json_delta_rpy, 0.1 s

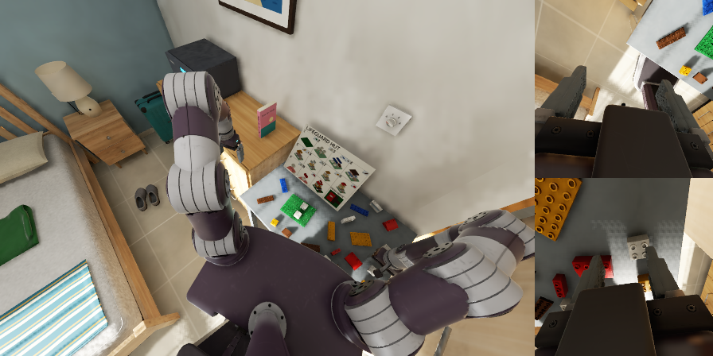R 299 -358 62, -1 2 -100, -36 -93 -1, 56. L 390 393 326, 0 0 -100, 0 -100 0, 94. Base. Camera 4 29 937, 48 23 -85, 43 -90 0

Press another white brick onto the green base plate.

{"right": {"position": {"x": -3.0, "y": -6.0, "z": -1.2}}}
